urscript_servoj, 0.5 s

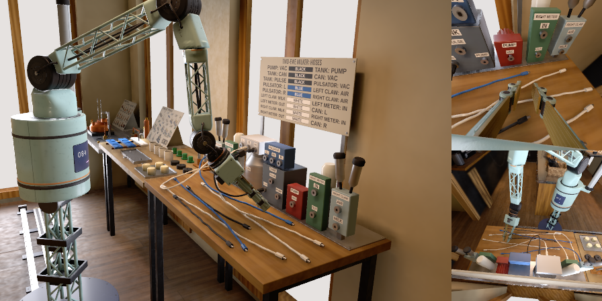R joints 15 64 111 -36 -39 6, 919 -115 103, 66 20 -73, 29 -96 -1, 31. Torso joints 335. Base. Camera 947 -1480 639, -12 96 -24, 99 13 2
servoj([0.2684, 1.1094, 1.9342, -0.6344, -0.6773, 0.0970])
rq_move(210)
set_torso([0.335])
set_base([0.000, 0.000, 0.0000])

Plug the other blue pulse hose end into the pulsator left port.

servoj([0.1043, 1.1085, 1.9085, -0.0258, -0.6081, -0.0049])
set_base([0.000, 0.000, -0.0001])
